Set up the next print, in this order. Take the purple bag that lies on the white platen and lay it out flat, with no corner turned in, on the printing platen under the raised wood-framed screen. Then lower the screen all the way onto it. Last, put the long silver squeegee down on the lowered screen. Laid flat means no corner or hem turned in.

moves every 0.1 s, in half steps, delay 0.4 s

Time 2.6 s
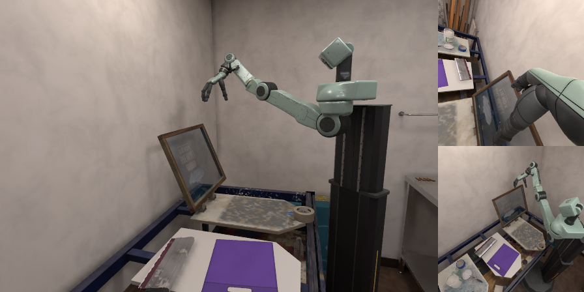C511 R496495625500600500410500457115t519487648i527625649m505626650r484626645e567488590

hold
Rm500498500
Ri497500500m500477498r500488501
Ri495500500m501448482r500451492
Ri493500499m502436455r502430465
Rm502454450r503441438
Rm502480464r504472445
Rm501495486
Rm500498492r500500491
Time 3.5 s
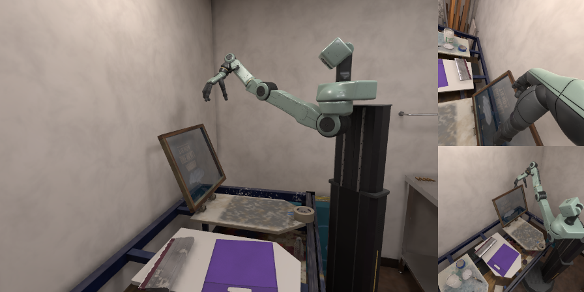C511 R496495625500600500410500457098t519487648i523624649m506585640r483592643e567488590

Rm500500494
R500494500m500500496e500494500
R500480500e500480500
R501464498e500466500
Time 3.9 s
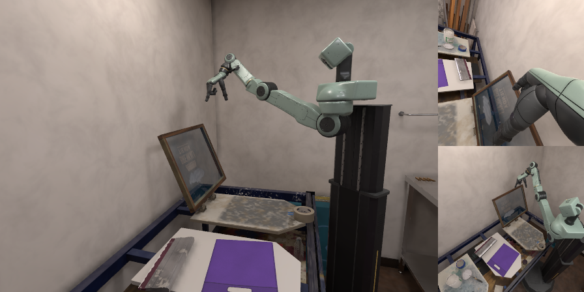C511 R496495625500600500410500457080t520487647i520621650m508552594r487548581e567488590

R501456498e501454498
R501456498e500456500
R500466500e498470504
R500484500
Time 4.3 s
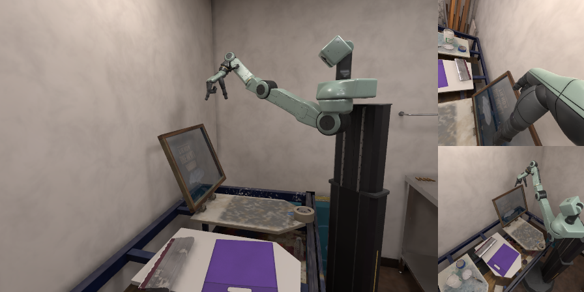C511 R496491625500600500410500457080t520487647i520621650m508553590r487548580e567484590

hold
hold
hold
hold
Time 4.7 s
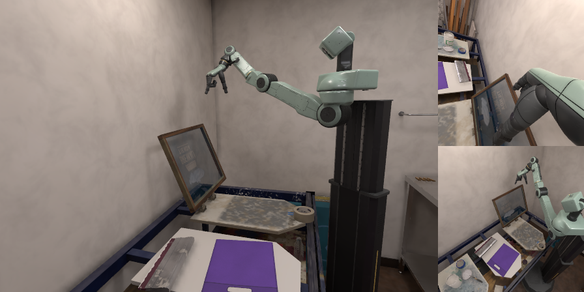C511 R497484625500600500410500457080t520487647i520621650m508552590r487548580e567477590

R493510496t500501500i499500500
R480526495501498503500t500504501i500496500
R462548492503496504500t500507501i500493500
R445568488502494505500t500510501i500491500
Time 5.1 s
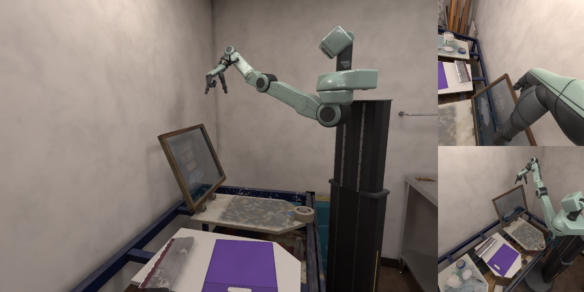C511 R496484625500600500410500457080t520487647i520621650m508552590r487548580e567477590

R438580485502494505500t500511501i500491500
R439582483502494505500t500511500i500490500
R441582479501494507500t500511500i500489500
R447584476502494505500t500510500i500489500
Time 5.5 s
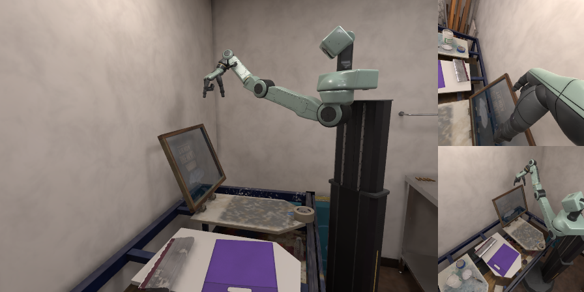C511 R489493623497600501411498455069t520494649i520613650m508552590r487548580e562489591

R455586470501492503500t500510500i500489500
R459588466501490503500t500510500i500496500
R467590459499490502500t500509500i500496500
R474590453500490500500t500505499i501491499m500500499r500500499
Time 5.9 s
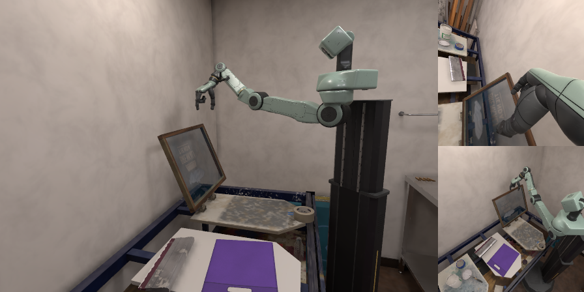C511 R476512619493600502413495450049t520508649i520600650m508552590r487548580e555505588

R478590451501490498500t500498500i500499500m500500499
R479590449499490497500t499500500i500501500m501500500
R481590448499488497500t500502500i499503500m500500501
R487590446499488497500t500503500r500500501
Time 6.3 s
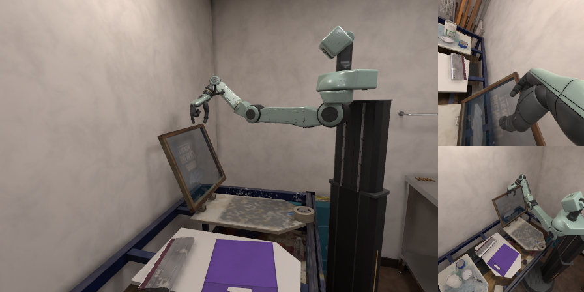C511 R468532610492600502417495444034t520519649i520592650m508552590r487548580e550523584

R493588443498490499500
R500586442500490500500
R504586439501488498500
R505586437499488497500
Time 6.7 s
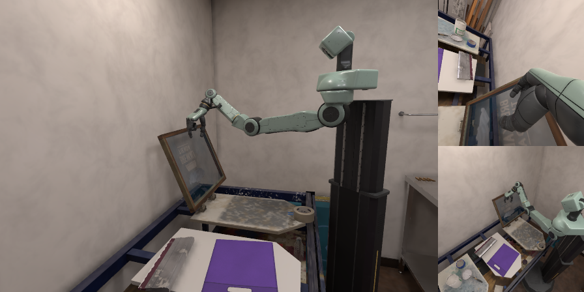C511 R464552599494600501422496437034t519519649i519592650m508552590r487548579e548540577

R505586437499490497500
R507584437499490497500
R515580436499488497500
R522578435499488497500
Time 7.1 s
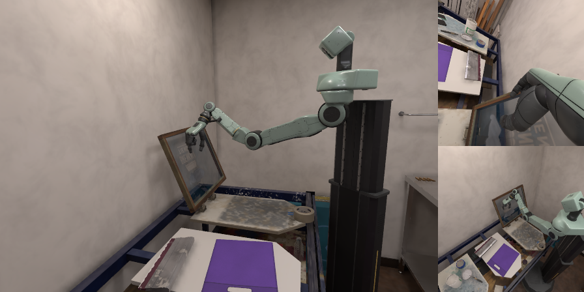C511 R464571585495600501428497431033t519520649i519592650m508552590r487548580e549557569

R527576433499490497500
R530576432499490497500
R533576431499488497500
R534574432498488499500
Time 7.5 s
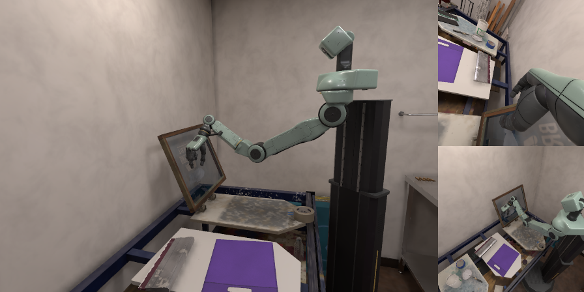C511 R467589571496600501434498425033t519520649i519592650m508552590r487548580e553572560

R538570434498490499500
R542568434499490497500
R549564433499488497500
R556562434499488497500
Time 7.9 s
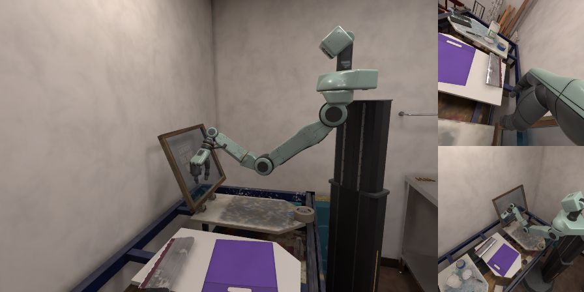C511 R474604558497600500439499421033t519520649i519592650m508552590r487548580e558583553

R558560435501490498500
R558558435501490498500
R562556435499488497500
R566554437499488497500
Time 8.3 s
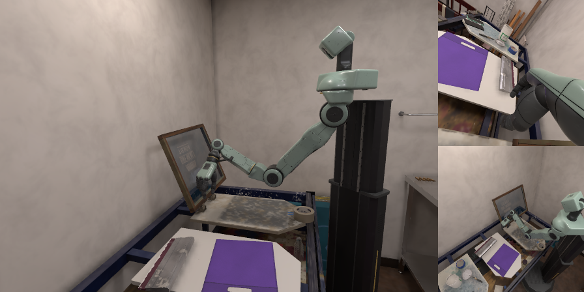C511 R485621541499600500447499415033t519520649i519592650m508552590r487548580e571599541

R569550439498488499500
R574544439498488499500
R577540440498490499500
R578540443499490497500
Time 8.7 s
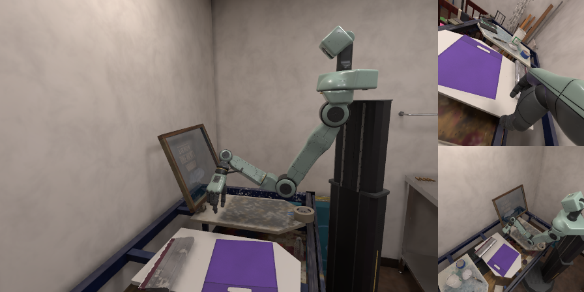C511 R497632529499600501453500412033t519520649i519592650m508552590r487548580e581606534

R570536450501490498500
R559530458500492500500
R541520472498494499500
R524512483
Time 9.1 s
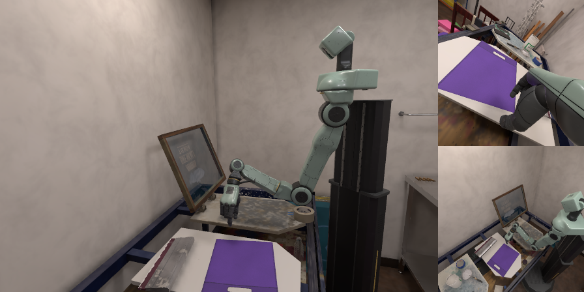C511 R514641516499600500461500408033t519520649i519592650m508552590r487548580e597614527

R511506492
hold
hold
R497508501500498500500
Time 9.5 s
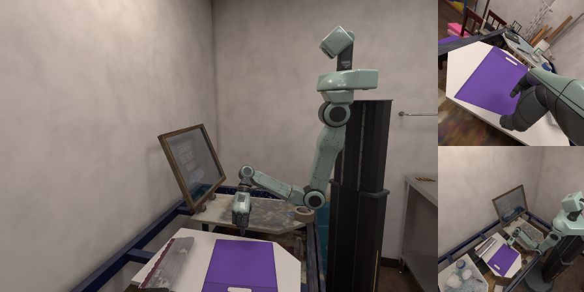C511 R525647508499600500466500406033t519520649i519592650m508552590r487548580e610618522

R500518500500494500500
R500528500500492500500
R500536500500492500500
R500536500500494500500
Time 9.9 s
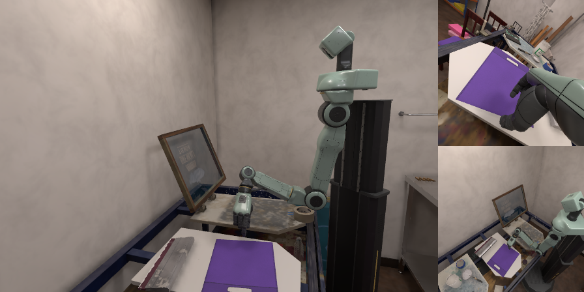C511 R526648507500600500466500406033t519520649i519592650m508552590r487548580e611618522

R502530501500496500500
R502522501
R500518500
R500516500
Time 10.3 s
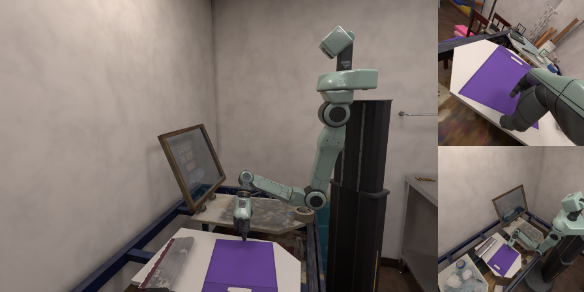C511 R526655507500600500472500404033t519520649i519592650m508552590r487548580e611618522

R500512500
R500506500
hold
hold
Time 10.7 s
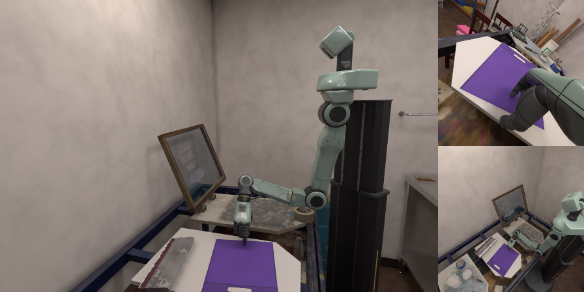C511 R526660507500600500472500404033t519520649i519592650m508552590r487548580e612618522

R502502505
R505502512500500500500
R510504525497500501500
R514504539492500503500
R517506547487500504500
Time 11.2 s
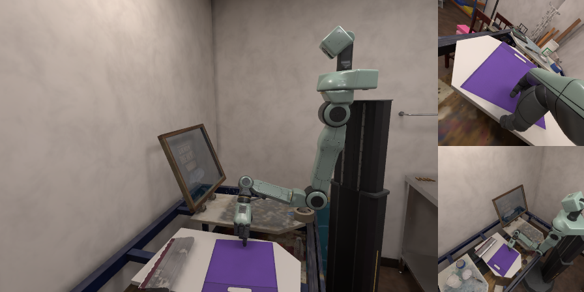C511 R526660507500600500473500404033t519520649i519592650m508552590r487548580e612618522

R517508547482500504500i500498501
R515508546479500505500
R514508543479500505500
R507506530479500505500i501498500
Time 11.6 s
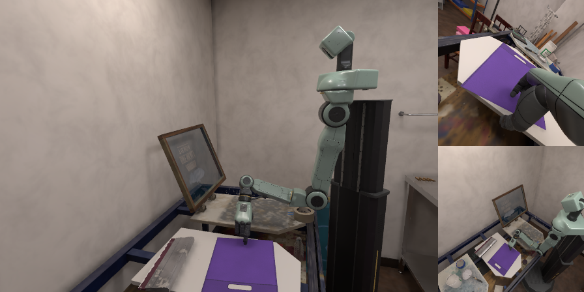C511 R528661512499600496473496404034t519520649i519593650m508552590r487548580e614618522

R497506514479500505500i501499499
R493506501477500506500i500500499
R490506493471500508500
R493506492469500509500
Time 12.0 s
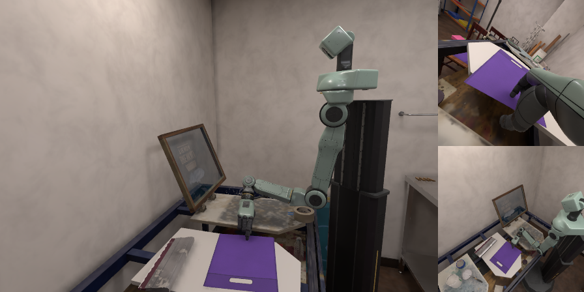C511 R531662521494598481473480406033t519520649i519592651m508552590r487548580e615618525

R497508492471500508500t500502500i500499500
R500506491482500504500i500498500m500500499r500500499
R499500488t500506499i500494499m500500497r500500497
R498496486497500501500t500502500i500498500m500501500r499500500
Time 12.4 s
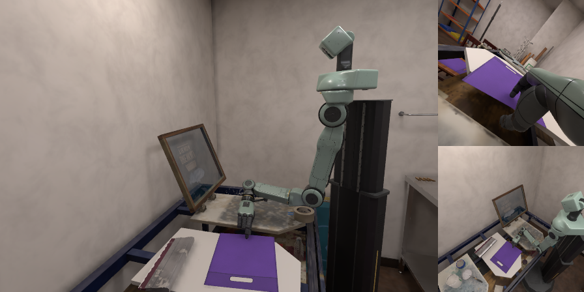C511 R529663521489592462475461412033t519520649i520592650m508552590r487548580e612618528

R498498486t500504500i500496500m500500501r500500501
R499498493499500502500t500503501i500497501
R499498497497500501500t500504500
R501498498497500501500t500505500i500496500
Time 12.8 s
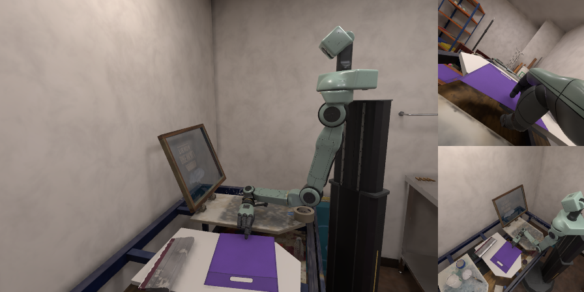C511 R529664518486585449477447418027t520524648i520588649m508552588r487549578e611618529

R501496498t500503499
Rt500506499i500493499m500500498r500500498
R501496498t500502500i500497500m500500501r499500500
R500496500t499503500i500496500m500500501r500500501
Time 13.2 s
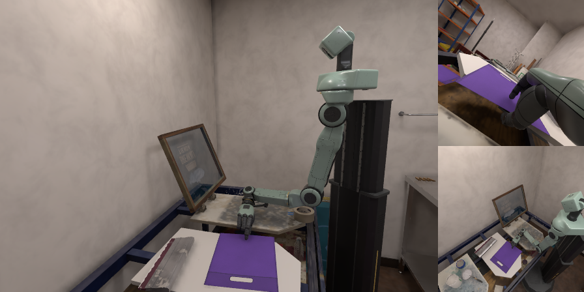C511 R528663517485584448477446419023t520527649i520586650m508552589r487548580e611618529

R501496503t500502500i501496500r500500501
R501496503t500503500
R501494503t500503500i500496500
R503494504t500503500i500497500
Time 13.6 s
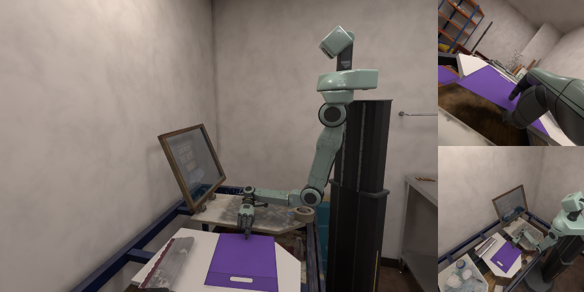C511 R529662517485584448477446419015t520532648i520581650m508552589r486548579e612618529

R502494505t500503500i500496500
R500492504t500503500i501496500
R499492502t500503500i501496500
R501492503t499503500i500496500
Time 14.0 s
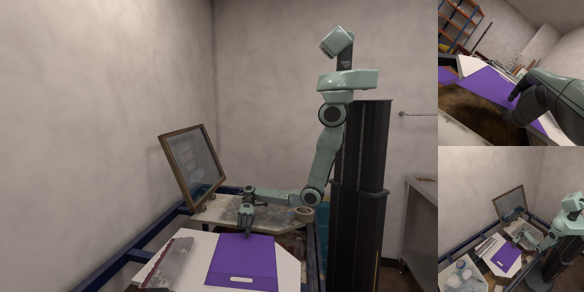C511 R529662517485584448477446419011t520535648i521577650m508552590r487549580e612618529

R501494503t500503500i500496500
R501496503t500504500i500496500
Rt500504500i500496500
Rt500504500i501496500
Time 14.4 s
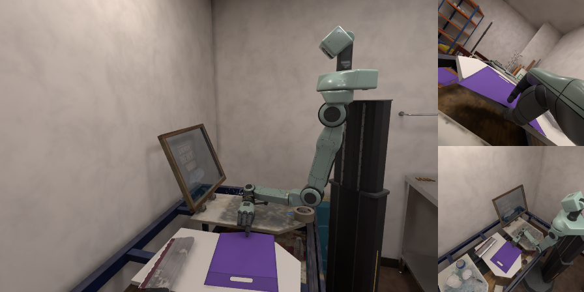C511 R529660518485584448477446419004t520539648i522571650m508552590r487549580e612618529

Rt500504500i501496500
Rt500504500i501496500
R501500498t500504500i500496499
R500496496t500504500i501495499
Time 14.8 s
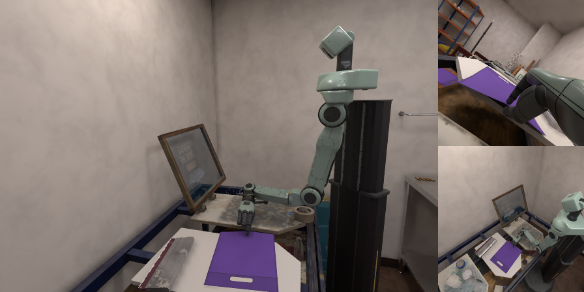C511 R529659519485584448477446419000t520542648i522567650m508552590r487549580e612618529

R498488490497500501500t500506500i501495499
R493476479492500503500
R489462465489500504500t500504499i500497499
R486452453489500504500t500509497i501491497m500500498r500500499
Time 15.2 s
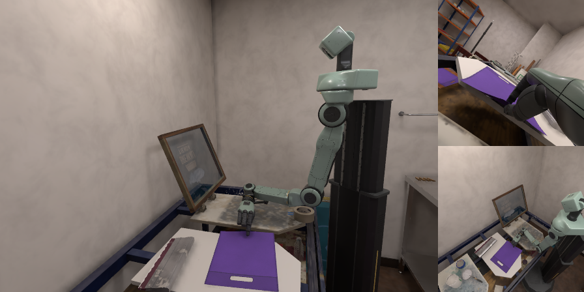C511 R529659518485584448477446419000t520545649i522564651m508552590r487549580e612618529

R484444443490500502500t501514495i502486495m500499496r500500496
R482438437492500503500t501518495i502485495
R482434437492500503500m500500496r500500496
R484428438492500503500t501519494m500500496r500500497
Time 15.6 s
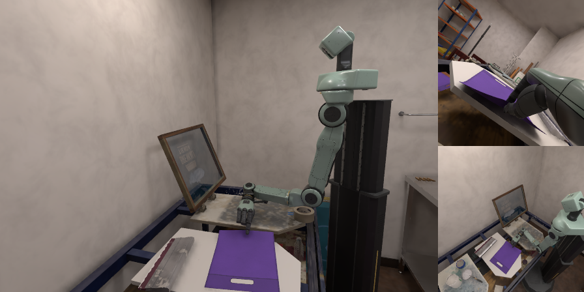C511 R527652512484581443478441422000t520545650i523564651m508552590r487549580e613618527

R484424438m500500496r500500497
R486422439495500502500m500500496r500500497
R488422440m500500496r500501497
R488420444495500502500m500500496r500501497
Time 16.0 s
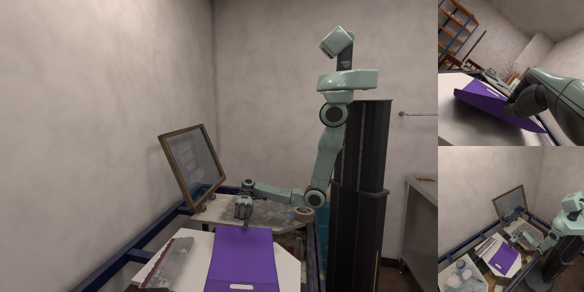C511 R523638498483577439479437426000t519546650i522563651m508552585r487549575e614618524

R489416447r500501497
R489412454496502500500m500501498r500501497
R490408461495502502500m500501498r500501498
R494406468495500502500m500502498r500502498
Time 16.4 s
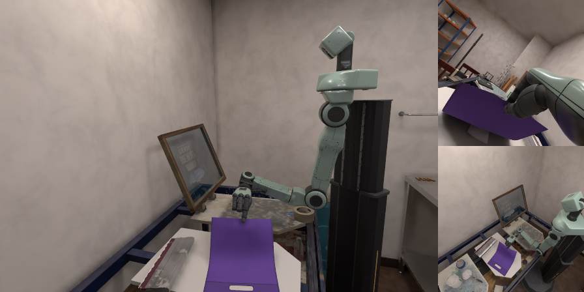C511 R520621485482576437480435427000t519546650i522563651m508552580r487549571e612618523

R497404471
R495406475496500500500
R497412476495500502500
R498430481
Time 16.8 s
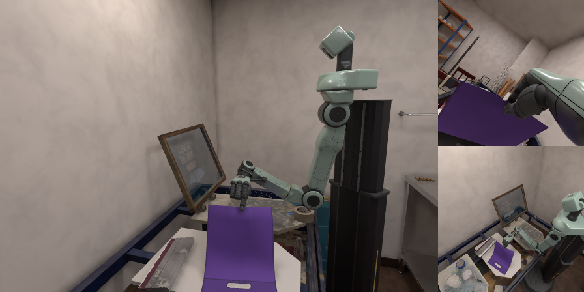C511 R518604476482574436480433429000t519546650i522563651m508553577r487550568e607617522

R497454487
R498478495
R501492498
R500498500
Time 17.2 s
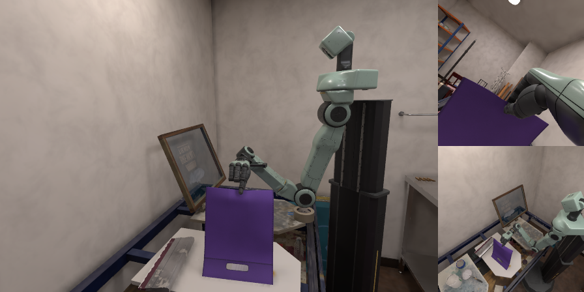C511 R517581470481573434480431430000t519546650i522563651m508554576r486552567e595614522

hold
hold
hold
hold
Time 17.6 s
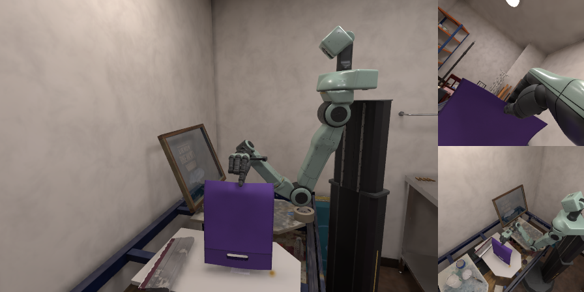C511 R517576468481572434480431430000t519545650i522563651m508554576r486552567e593613522

hold
hold
hold
hold
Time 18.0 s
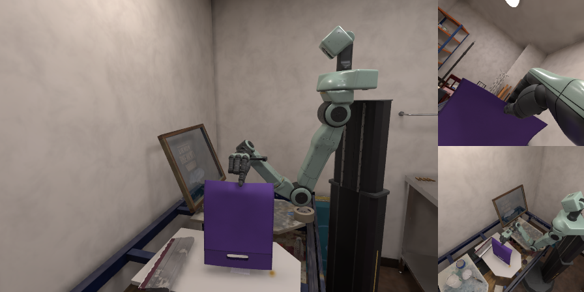C511 R517576468481572433480431431000t519545650i522563651m508554576r486552567e593613522

hold
R500500513500504500500
R500500531500512500500
R501498556501520498500
R501496577502528496500
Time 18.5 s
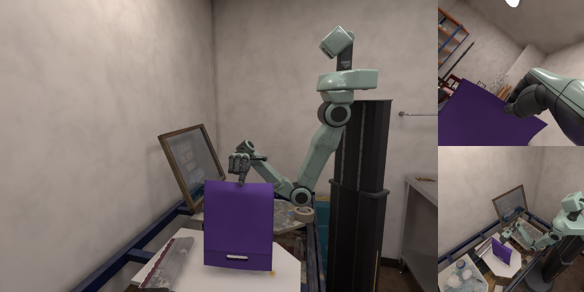C511 R517577468481572433480431431000t519545650i522563651m508554576r486552567e593613522

R501496590504534497500
R501496595504536497500
R500496594504536497500
R500498594504536497500
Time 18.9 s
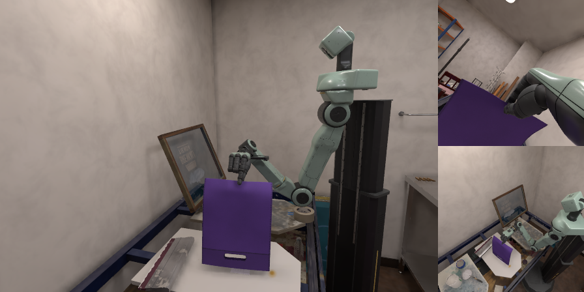C511 R517576475476572435474431432000t519546650i522563651m508554576r486552567e596614524

R500496594504536497500
R499496596504536497500
R497496595504536497500
R497498595504536496500
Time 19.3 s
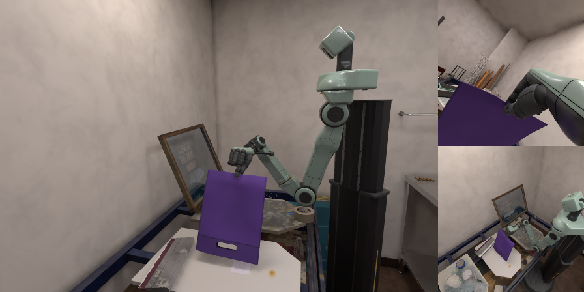C511 R516576496461574445456433440000t520546650i522563651m508554576r486552567e603616528

R498498593504536496500
R498496593504538497500
R499496596504538497500
R499498596504536496500
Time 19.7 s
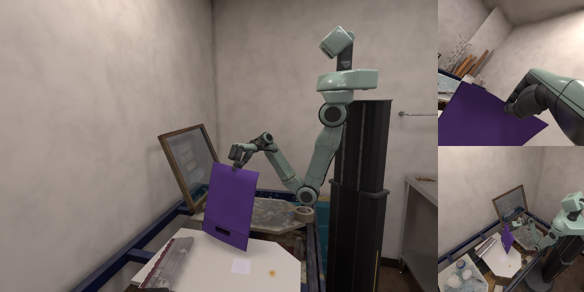C511 R515575520449576460438435455000t520546650i522563651m508554576r486552567e608617532

R498500597503536495500
R498502597501536494500
R500506598502536492500
R501506599502538492500
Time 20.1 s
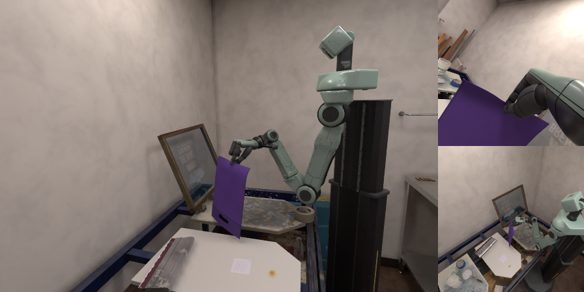C511 R515574542442578477427438473000t520546650i522563651m508554576r486552567e609616535

R501506599502538492500
R501506599502536492500
R503508596502536492500
R506512590502534492500
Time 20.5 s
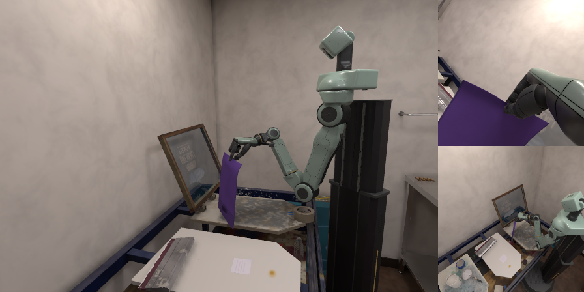C511 R515575564442581493419442493000t520546650i522563651m508554576r486552567e608615539

R511520575502530492500
R521530556501524494500
R534544531501516494500
R542554510500510496500
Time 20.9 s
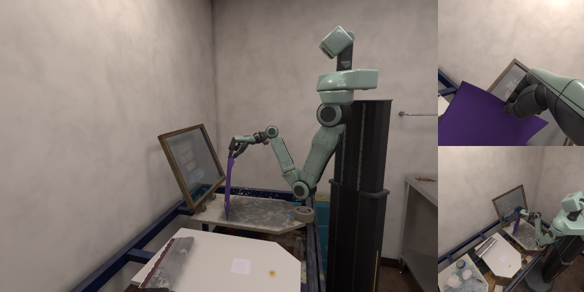C511 R516577586447585508417447515000t520546650i522563651m508554576r486552567e606614544

R551564492500506496500
R558570482
R558572478500500496500
R558570478498500495500
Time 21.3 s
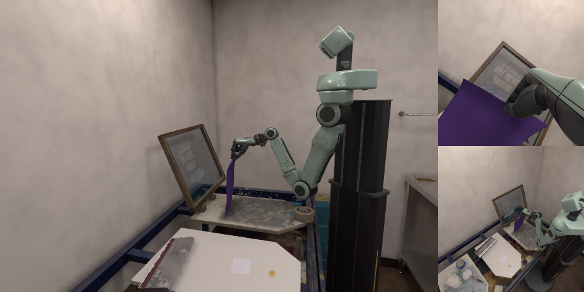C511 R522585597453587515418451528000t520546650i522563651m508554576r486552567e612616539

R561568477498500495500
R563568478498500495500
R565566477497500492500
R565566477497500492500
